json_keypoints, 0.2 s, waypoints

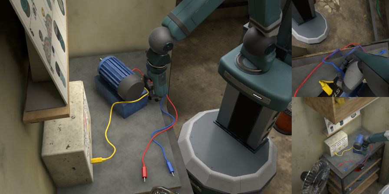R 490 -142 39, 18 -63 -76, 1 77 -64, 1, tips 19 35 106, 19 57 108, 7 45 63. Base. Camera 948 383 781, -44 -50 -74, -75 66 0
{"arm": {"points": [468.3, -66.3, 130.2, 489.5, -149.5, 45.7, 489.8, -133.6, 32.6], "thumb": [18.6, 35.5, 105.7], "index": [18.9, 56.7, 108.4], "middle": [6.8, 45.5, 62.5]}, "base": [0.0, 0.0, 0.000]}

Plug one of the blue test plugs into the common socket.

{"arm": {"points": [464.9, -66.1, 129.5, 488.2, -149.3, 45.6, 488.6, -133.9, 32.8], "thumb": [20.7, 59.6, 90.3], "index": [24.8, 30.8, 84.5], "middle": [6.8, 45.5, 62.4]}, "base": [0.1, 0.0, 0.000]}
